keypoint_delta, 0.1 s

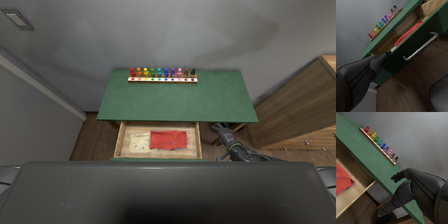R 239 591 181, -3 97 25, -12 -26 96, 79, tips 12 -6 105, 20 85 106, 5 85 106, -8 34 55, -18 33 50. L -185 724 -27, 0 99 14, -1 14 -99, 24, tips 47 -87 63, 22 -118 84, 4 -128 86, -15 -122 82, -34 -103 72. Base. Head 0 62. Camera 1493, 0 88 47, 100 0 0

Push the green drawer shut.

R500500500499499504501501496t500500500i500500500m500500500r500500500l500500500 L496530501500500500501500500t500500500i500498497m500500500r500500500l501500500 B500500500 E500500
